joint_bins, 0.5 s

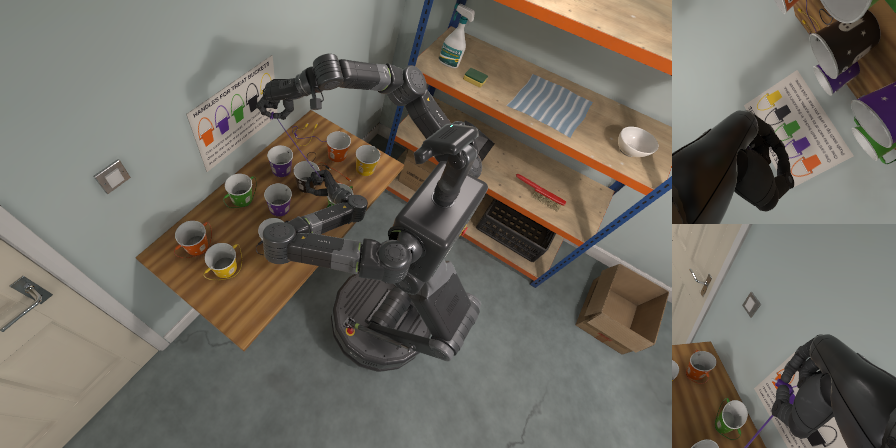R joints 127 1 -82 60 90 -66 32, 532 139 1349, 25 18 -95, 78 55 31, 0, tips 18 36 106, 19 54 108, 6 45 62, -10 43 56, -22 42 51. L joints 88 29 -109 136 -10 -101 18, 450 87 1048, 86 50 -12, -50 87 0, 0, tips 17 -40 106, 20 -49 107, 7 -45 63, -10 -43 56, -22 -42 51. Torso joints 304. Base. Camera -79 730 2143, 26 -45 -85, -80 -60 7

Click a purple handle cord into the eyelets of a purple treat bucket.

128 128 128 128 128 128 128 1 128 128 128 128 128 128 128 128 128 128 128 128 128 128 128 128 125 130 130 129 123 127 0 128 128 128 128 128 128 128 128 128 128 128 128 128 128 128 128 128 128 128
